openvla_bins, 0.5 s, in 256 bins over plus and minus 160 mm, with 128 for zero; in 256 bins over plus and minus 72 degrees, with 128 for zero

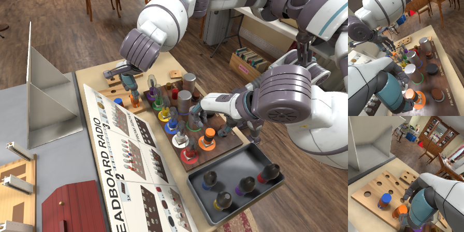R -167 -100 667, -1 62 78, -53 -67 53, 41, tips 21 27 153, 30 89 155, 6 89 155. L 122 32 535, -1 63 78, 78 49 -39, 47, tips 21 -24 153, 30 -91 154, 6 -92 155. Camera 562, 1 -63 -78

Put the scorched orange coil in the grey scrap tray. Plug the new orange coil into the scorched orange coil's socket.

128 143 145 128 128 128 87 128 128 128 128 128 128 128 128 128 128 143 146 128 128 128 85 128 123 128 128 132 128 128 130 128
